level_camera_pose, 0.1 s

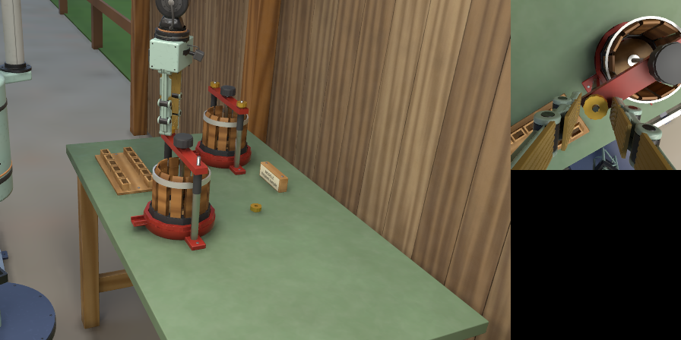R -187 574 1569, 0 100 0, -23 0 -97, 43. Base. Camera 832, 4 40 91, 100 -9 0
R453643642500600500477500403043 B500500500

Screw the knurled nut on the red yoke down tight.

R453643642500600500512500401043
